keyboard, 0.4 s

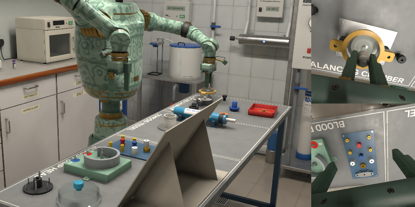R -131 377 1586, 0 100 0, 40 0 92, 110. L 301 486 2245, 0 100 1, -47 0 -88, 23. Base. Camera 601, 1 26 97, 100 -3 0

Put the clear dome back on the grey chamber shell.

L> a8 f6 s1 x8
